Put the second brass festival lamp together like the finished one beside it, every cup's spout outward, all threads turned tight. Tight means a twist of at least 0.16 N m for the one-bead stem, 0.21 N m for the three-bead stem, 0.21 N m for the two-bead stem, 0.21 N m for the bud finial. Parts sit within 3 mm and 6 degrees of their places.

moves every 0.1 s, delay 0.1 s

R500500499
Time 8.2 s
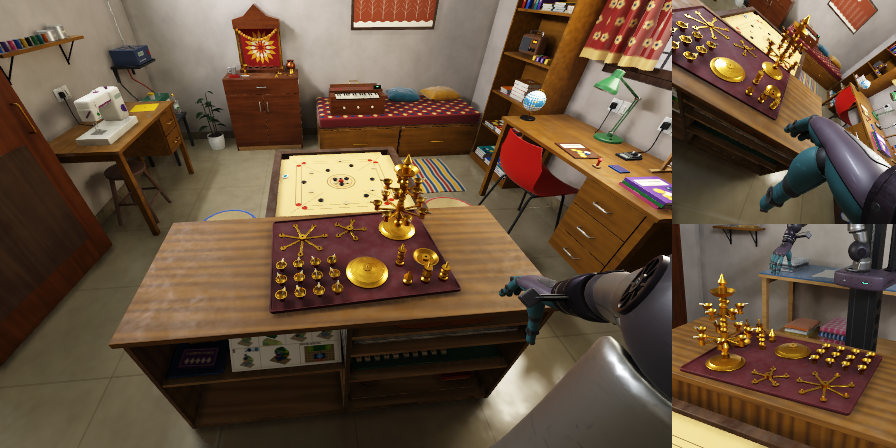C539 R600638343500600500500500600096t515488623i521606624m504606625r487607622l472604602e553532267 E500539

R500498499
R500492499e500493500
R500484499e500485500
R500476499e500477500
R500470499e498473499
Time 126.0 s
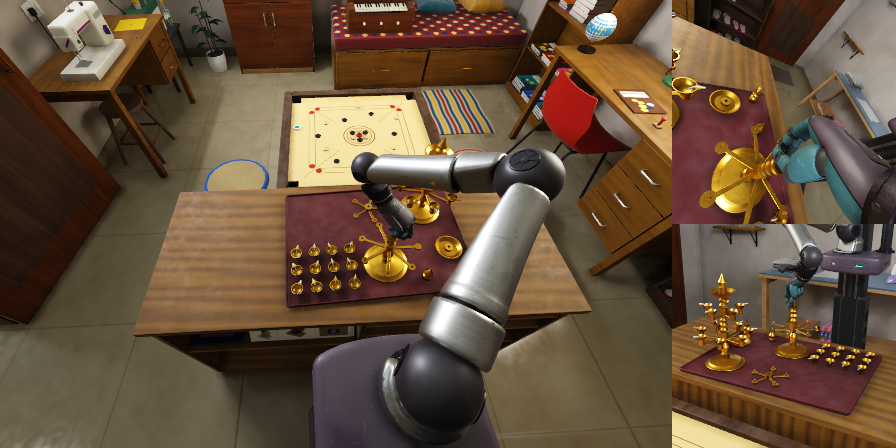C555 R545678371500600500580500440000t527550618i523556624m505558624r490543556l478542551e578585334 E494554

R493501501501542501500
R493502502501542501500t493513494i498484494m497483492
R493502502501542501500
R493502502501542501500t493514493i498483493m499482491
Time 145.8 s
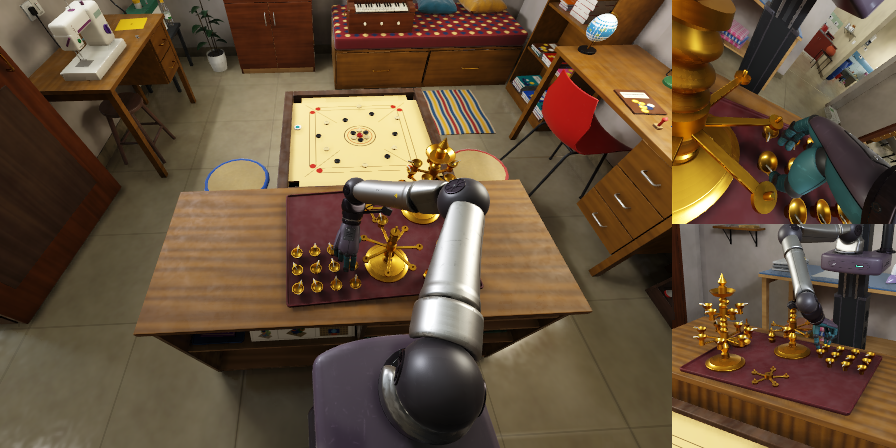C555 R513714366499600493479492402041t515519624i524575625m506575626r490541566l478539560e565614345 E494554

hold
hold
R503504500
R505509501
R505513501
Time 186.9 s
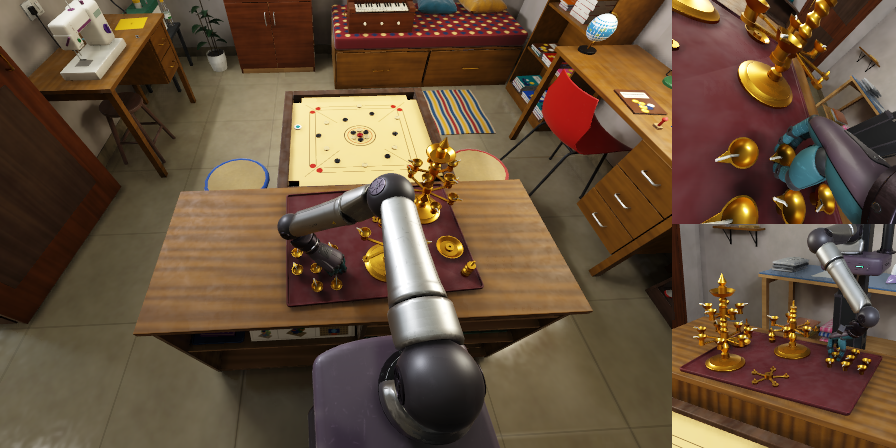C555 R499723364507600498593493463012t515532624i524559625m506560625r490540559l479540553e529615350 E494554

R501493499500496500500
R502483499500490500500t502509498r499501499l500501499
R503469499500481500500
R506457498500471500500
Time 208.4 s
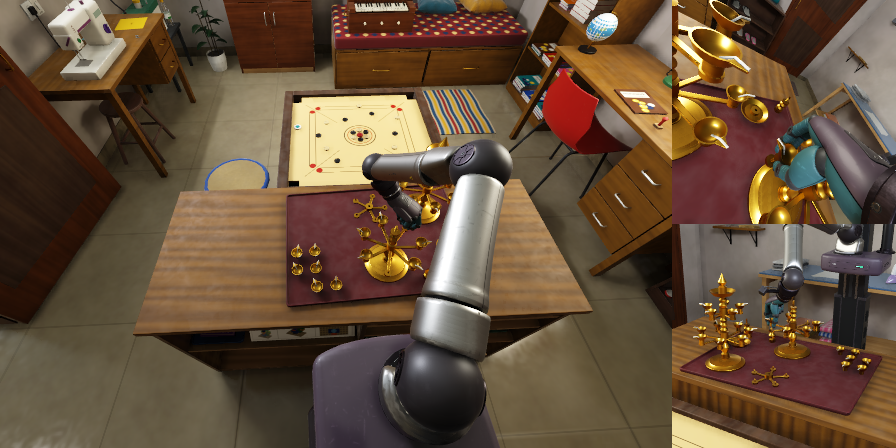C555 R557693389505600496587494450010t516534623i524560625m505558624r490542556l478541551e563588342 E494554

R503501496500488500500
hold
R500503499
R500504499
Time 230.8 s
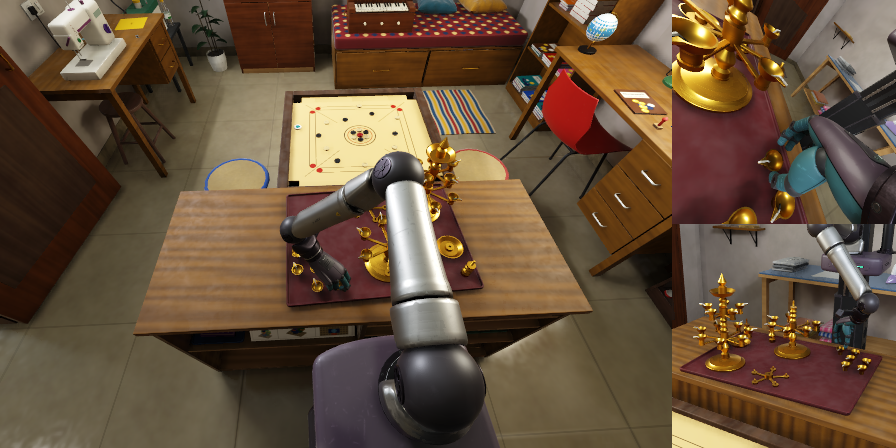C555 R500714348506600496582493444041t515519625i524575625m506575625r490540566l479540559e530601349 E494554

R501514499t500501500
R501512499t500505499i500498500m500498500r500500499
R501511499t500505500i500496500m500496500r500500501
R501510499i500496500m501496500r500500501
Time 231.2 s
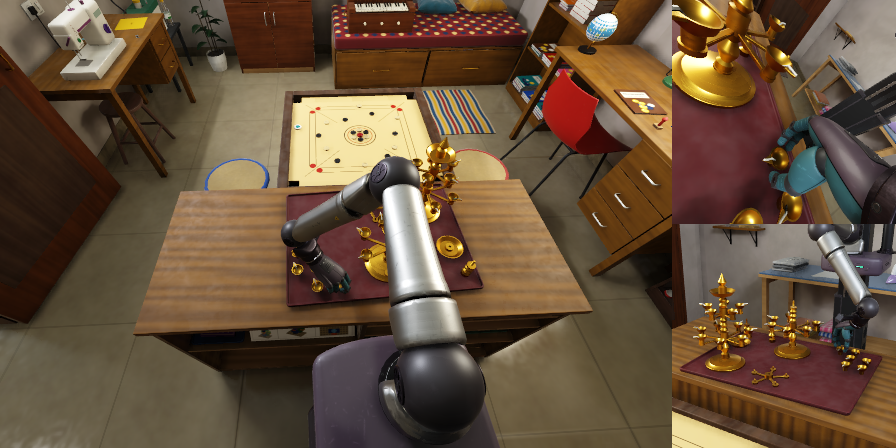C555 R500719348506600496583493444039t515520624i524575625m506574625r490540566l479540559e529604350 E494554

R501509500t500502500i500499500m500499500r500501500
R501507500t500507499i499497500m500497500r500500498l500500499
R501506499t500503500i500496500m500496500r500500499l500499500
Rt500499500i500499500m500499500
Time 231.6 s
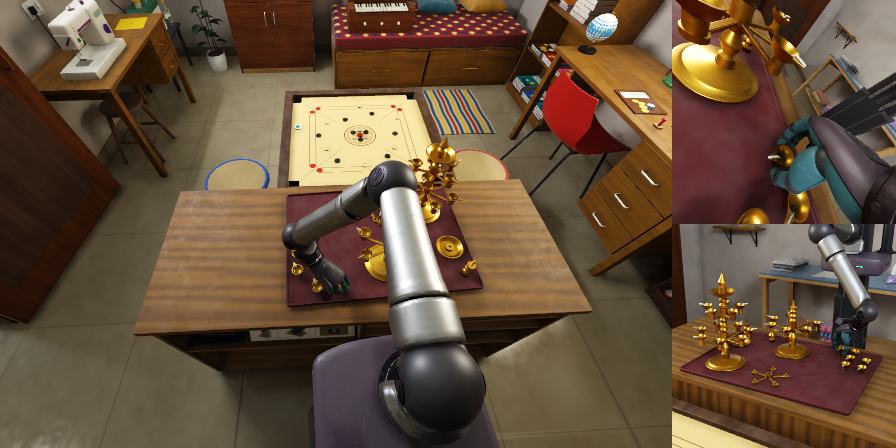C555 R500722348506600496583493444030t515525624i524571625m506570625r490541566l479540559e529607350 E494554

R501502499t500503500i500499500m500499500
Rt500499500i500501500r500500501
Rt500504500i500498500m500498500r500500499
Rt500507498i500496499m500496499r500500497l501501498
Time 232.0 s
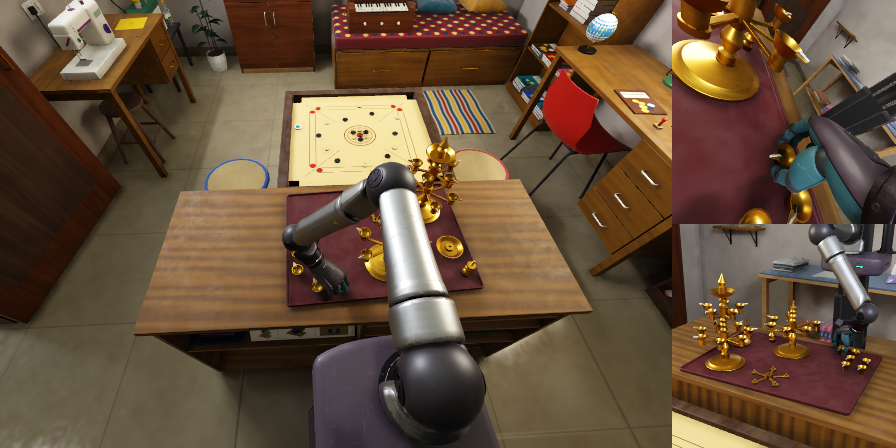C555 R500723348506600496583493444026t515527624i524569625m506568625r490540566l479539559e528608350 E494554

Rt501510497i499494499m500495498
R501500499t501509498i499495499m500495499r500500497l501501497
Rr500500497
Rl500500498
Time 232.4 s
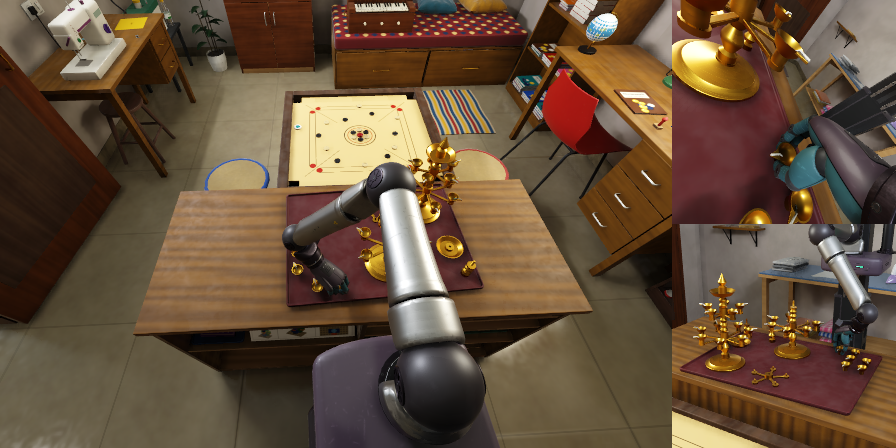C555 R500723348506600496583493444014t516535622i523564624m506563624r490540562l479540556e528608350 E494554

Rt500505499i500496500m500497499r500500497l500500498
Rm500496499l500500498
Rt500506498r500501497l500501498
Rt500507498i500496499m500496499l500501498
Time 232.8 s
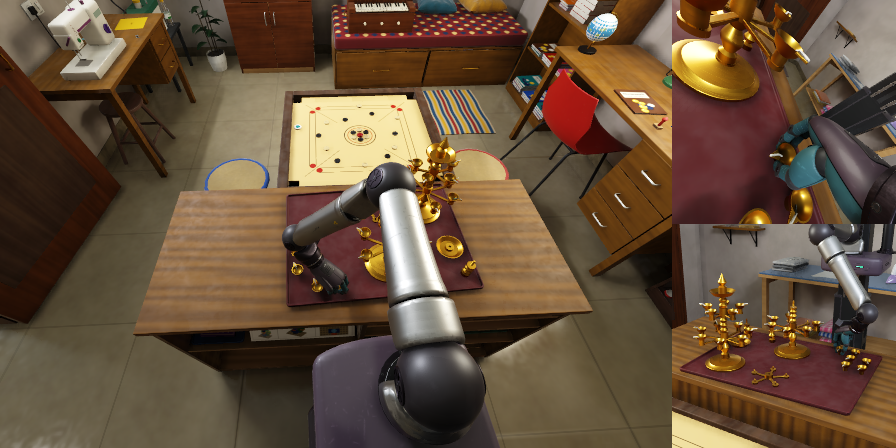C555 R500723348506600496583493444013t516535623i523563625m506562624r490540559l479540554e528608350 E494554

Rl500501498
Ri499495499r500501499
Rl500501499
hold
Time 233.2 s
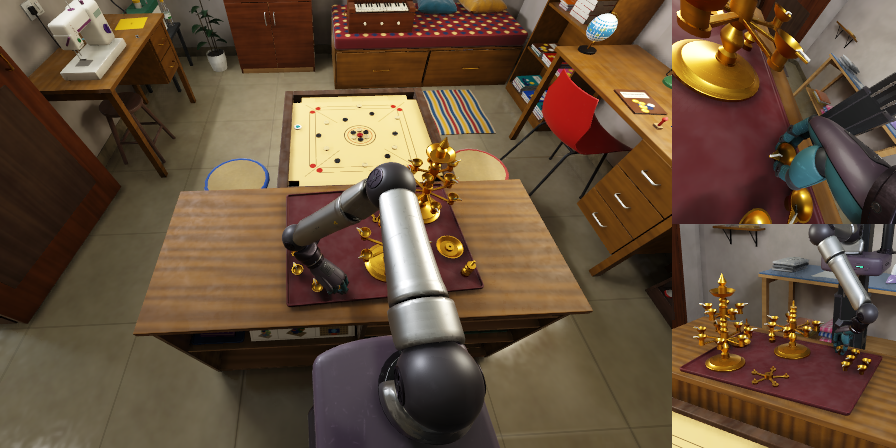C555 R500723348506600496583493444012t515535623i524563625m506562624r490541557l478541552e528608350 E494554

Rt501508498r499501499
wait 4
R502489498500503500500
R504479496500508500500
R509471493500519500500
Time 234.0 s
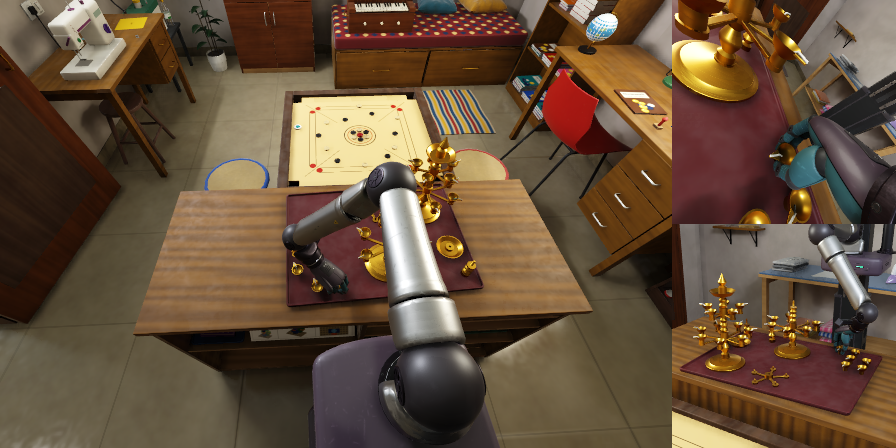C555 R501722348506600496582493443012t515535623i523563625m506562624r490542556l478542551e529607350 E494554

R514470489500529500500
R517474486500537500500
R518479485500541500500
R518483484500542500500
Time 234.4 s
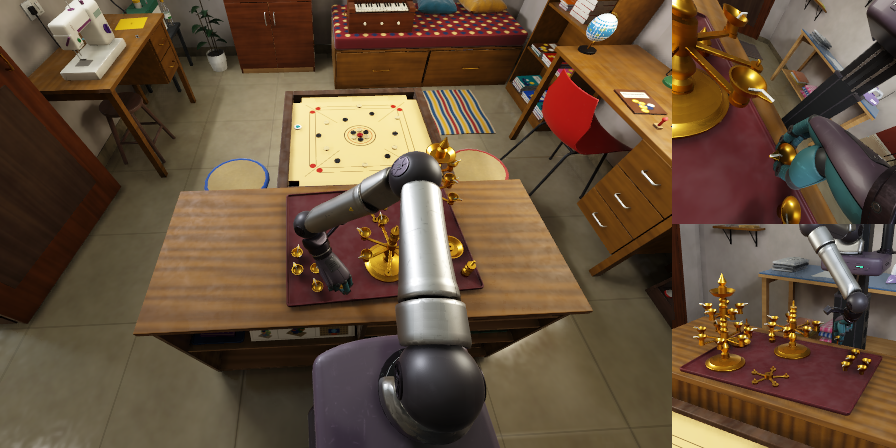C555 R505713344504600495559493419012t515535623i523563625m506562624r490542556l478542551e539601349 E494554

R518485485500542500500
R518487485500542501500
R518487485500542501500
R518488486500542501500
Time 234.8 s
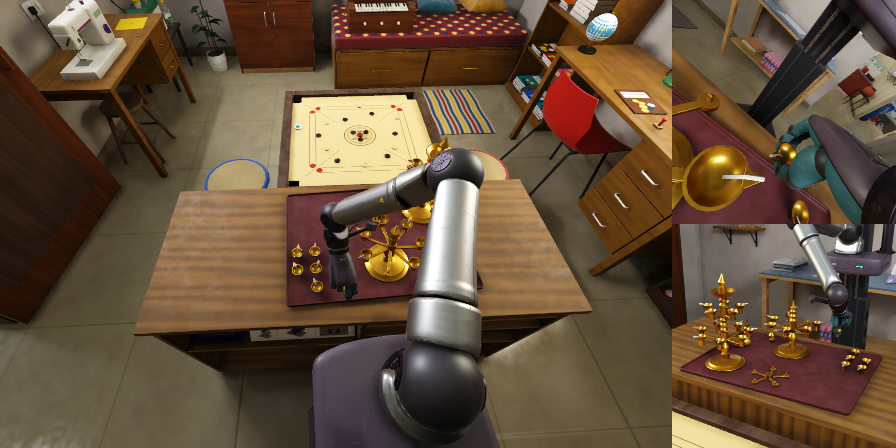C555 R510708339501600494514493401012t515535623i523563625m506562624r490542556l478542551e556596346 E494554

R519487488499542500500e559491474
R518488491499542500500e563498469
R518488493500542500500e567503462
R518488495500541500500e567507456
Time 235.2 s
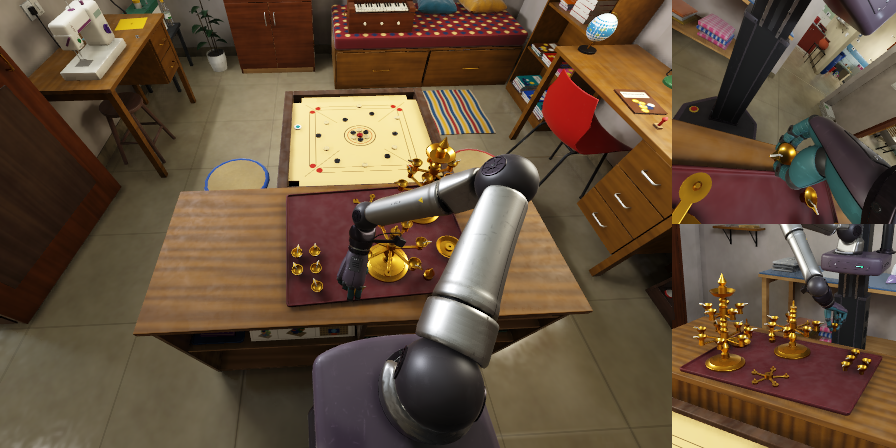C555 R516704336498600493465493407012t515535623i523563625m506562624r490542556l478542551e575593338 E494554

R518488497500541500500e561506453
R518487499500541501500e555501450
R518487501500542501500e550501447
R517488503500542500500e544499447
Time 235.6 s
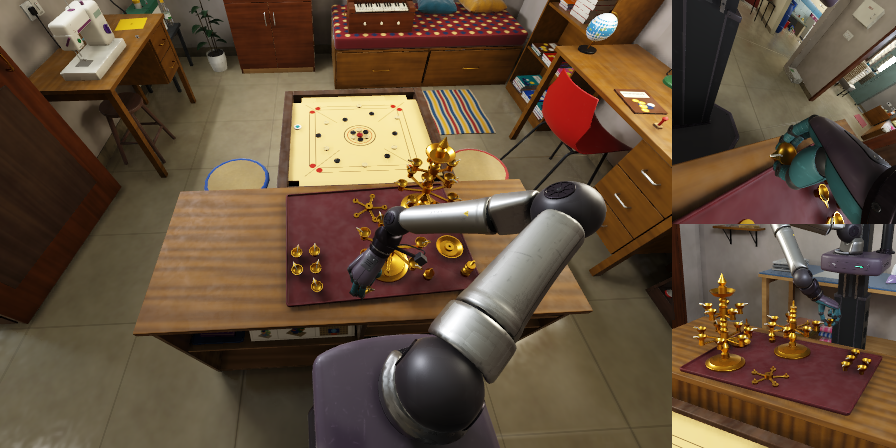C555 R522700335495600495426493433012t515535623i523563625m506562624r490542556l478542551e596594323 E494554

R517488505500542500500e539501446
R517488508500541500500e530496450
R517488510500541500500e524490453
R517488511500541500500e518488457
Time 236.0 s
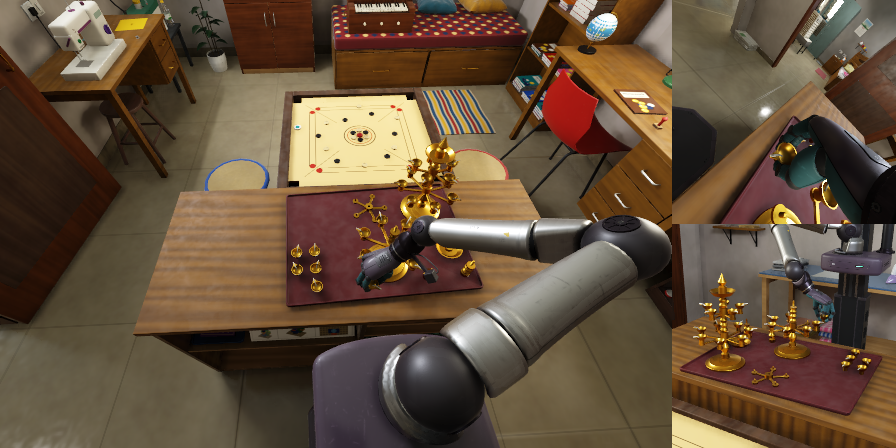C555 R527696338494600498403493476012t515535623i523563625m506562624r490542556l478542551e609594306 E494554

R517488512501542500500e512483462
R517488513501542500500e506477469
R517489513501542500500e500472476
R517490513500542500500e492465488
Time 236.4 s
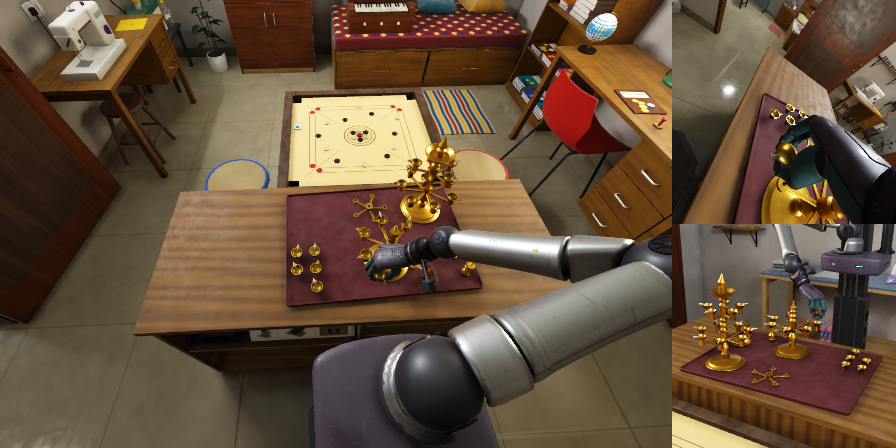C555 R533693342494600501403493525012t515535623i523563625m506562624r490542556l478542551e614588293 E494554

R516492513500540500500e484460500
R513497512500535500500
R510502510501528500500
R506503506501518500500
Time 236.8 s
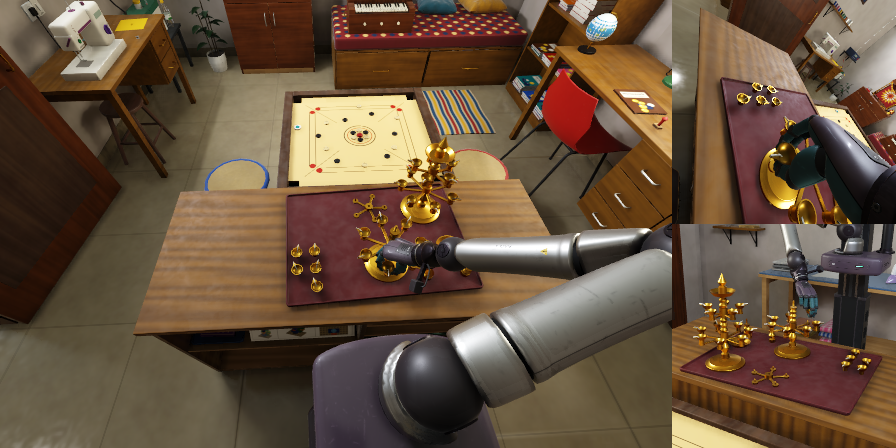C555 R538691347495600504424493564012t515535623i523563625m506562624r490542556l478542551e610576291 E494554

R504502502
hold
hold
hold
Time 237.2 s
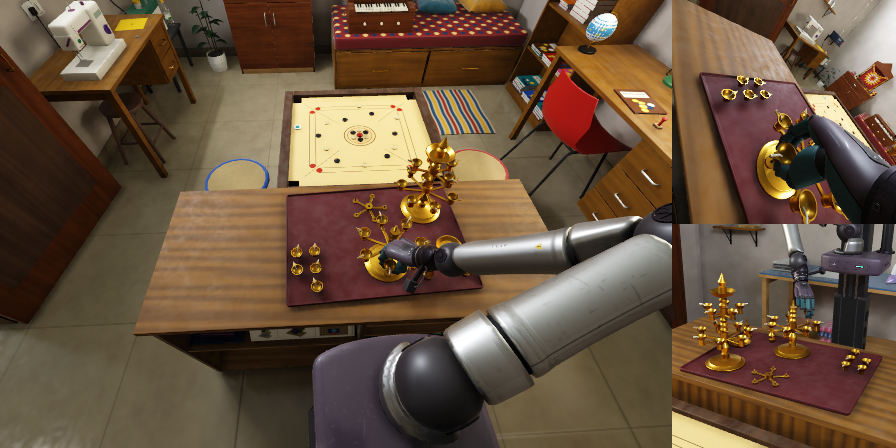C555 R540691348495600505432493573012t515535623i523563625m506562624r490542556l478542551e606572295 E494554

hold
hold
hold
R498500499
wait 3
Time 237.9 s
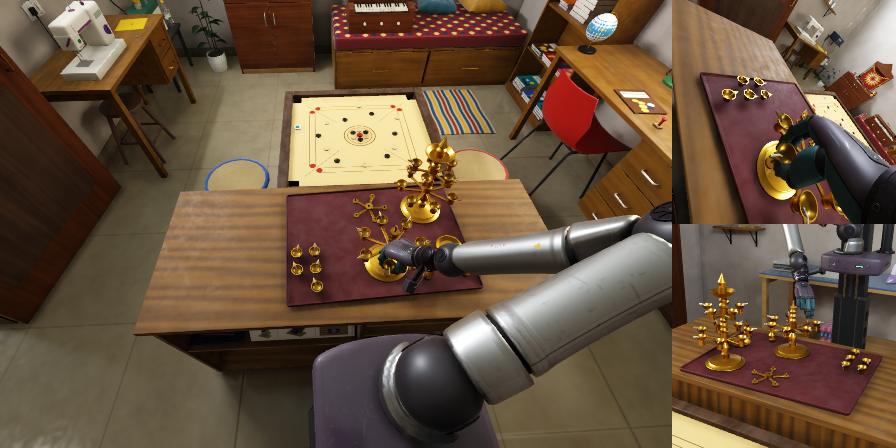C555 R539692348495600505432493573012t515535623i523563625m506562624r490542556l478542551e606572295 E494554

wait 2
R500501499500499500500
R500503499500498500500
R500504499
R500505499
R500506499
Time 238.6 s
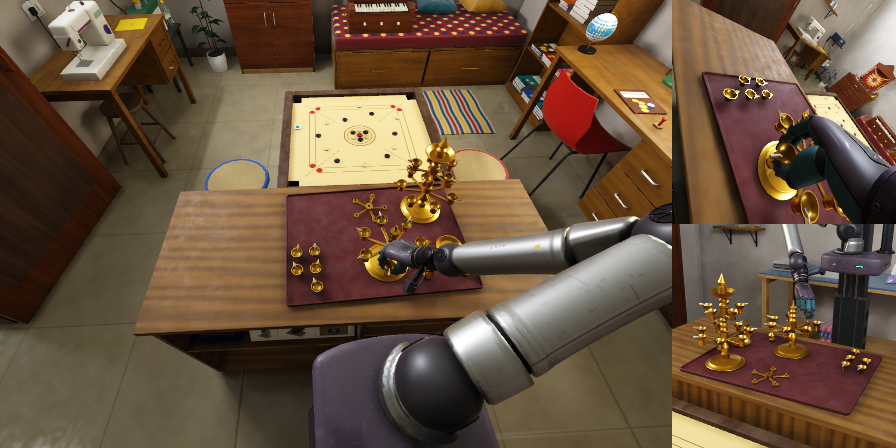C555 R539692348495600505430493571012t515535623i523563625m506562624r490542556l478542551e607573295 E494554

R499506499
R499506499
R499506499t502507498
R500506499
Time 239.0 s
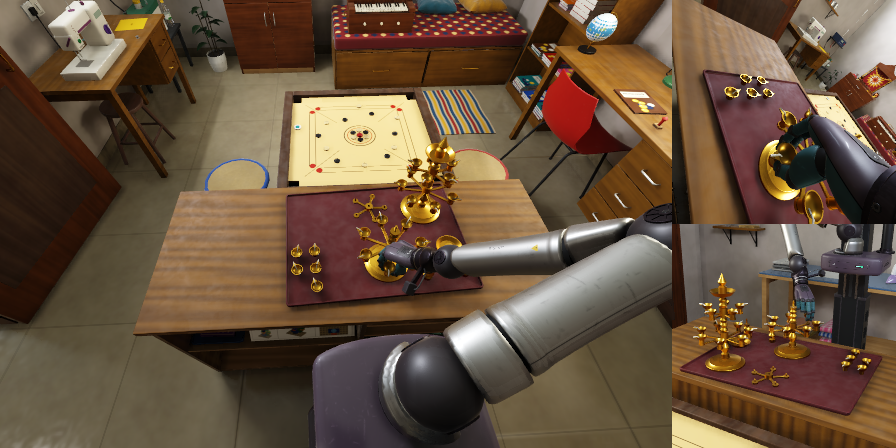C555 R539695348495600505430493571012t515535623i523563625m506562624r490542556l478542551e607575296 E494554

R500505499
hold
hold
hold
